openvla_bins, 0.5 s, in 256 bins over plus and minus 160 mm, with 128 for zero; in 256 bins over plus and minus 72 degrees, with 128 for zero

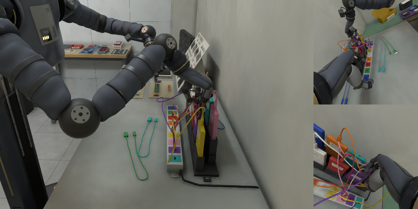R 135 0 782, 4 90 44, 100 -1 -6, 0, tips 17 38 106, 19 53 109, 7 45 62, -10 43 56, -22 42 51. L -19 -118 1050, -2 98 20, -37 -20 91, 44, tips 15 -7 120, 15 -87 121, 6 -44 74, -10 -40 66, -22 -39 60. Base. Camera 1265, 1 -90 -44

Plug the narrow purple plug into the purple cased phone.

136 129 129 128 128 128 0 128 128 128 128 128 128 128 128 128 128 128 128 128 128 128 128 128 128 128 128 128 117 128 128 128 128 128 128 128 128 128 128 128 128 128 128 128 128 128 128
